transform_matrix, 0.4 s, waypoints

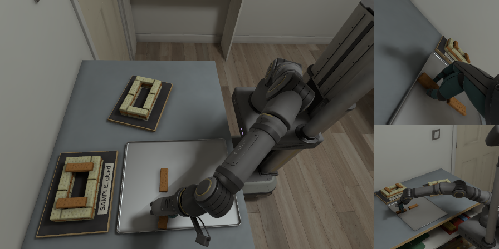R 493 422 20, 1 0 -100, 99 -16 1, 10, tips 13 23 104, 13 54 105, 6 36 54. Base. Camera 472 525 631, -9 -54 -83, -100 7 6
matrix: 0.157 0.988 0.012 0.493 0.988 -0.157 -0.002 0.422 0.000 0.013 -1.000 0.020; gripper: 0.010; thumb: 0.013 0.023 0.104; index: 0.013 0.054 0.105; middle: 0.006 0.036 0.054
base: 0.000 0.000 0.000

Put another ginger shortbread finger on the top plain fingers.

matrix: 0.045 0.999 0.015 0.501 0.999 -0.045 0.003 0.392 0.004 0.015 -1.000 0.060; gripper: 0.000; thumb: 0.014 0.032 0.102; index: 0.015 0.044 0.102; middle: 0.006 0.037 0.053
